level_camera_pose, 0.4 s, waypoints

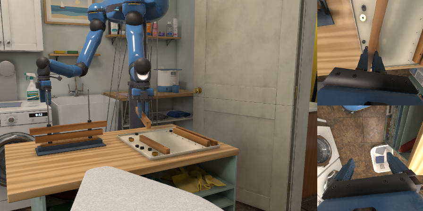R -663 243 1671, 0 100 0, 62 0 -79, 94. L -72 253 1294, 0 100 0, 98 0 20, 17. Base. Camera 1245, 0 16 99, 100 0 0
R334561668500600500562500421094 L482563574500600500598500520017 B500500500

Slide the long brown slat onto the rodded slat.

L452546562500600500597500476000
